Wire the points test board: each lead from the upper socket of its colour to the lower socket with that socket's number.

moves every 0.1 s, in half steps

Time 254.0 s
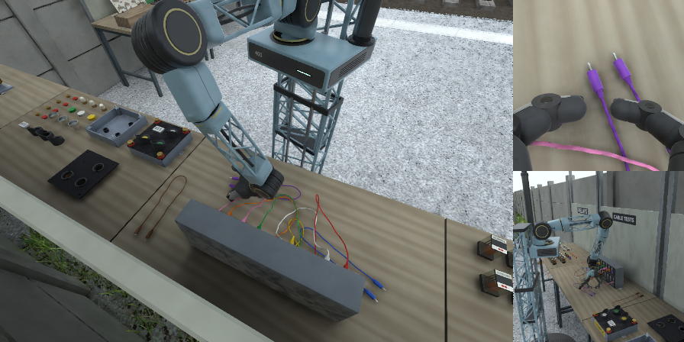C552 R475702392455574549566491575023t500476658i530625657m500522660r470624657e455548374

R500500500
hold
hold
R491506508500498500500
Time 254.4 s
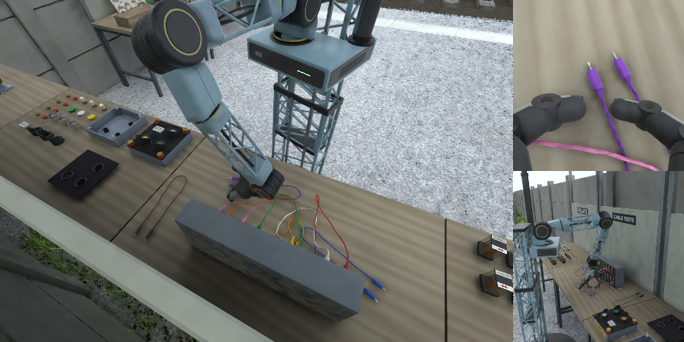C552 R475702392455574549566491575023t500476658i530625657m500522660r470624657e455548374

R481512515500496500500
R477516520
R479518517500498500500
R483520512500498500500
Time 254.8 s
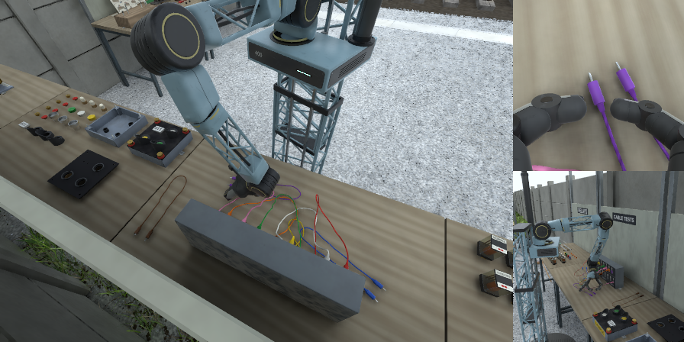C552 R471706396454574549564490576023t500476658i530625657m500522660r470624657e453550375

R490520507
R495518504
R499514502t500503500m500498500
R502510501t500507500m500495500
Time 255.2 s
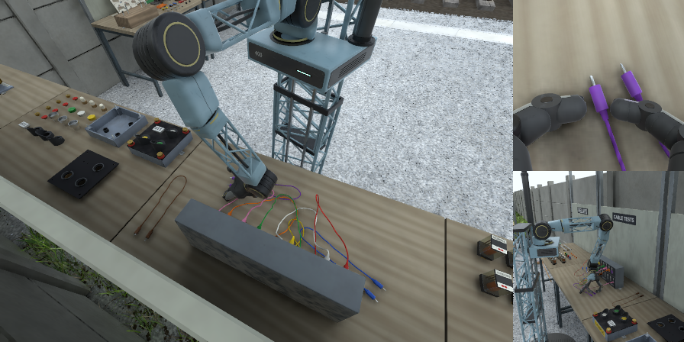C552 R469710397454574548564490576022t500476658i530625657m500522660r470624657e453553375

R500508500
Rm500495500
Rt500503500m500499500
R500502500t500503500m500501500
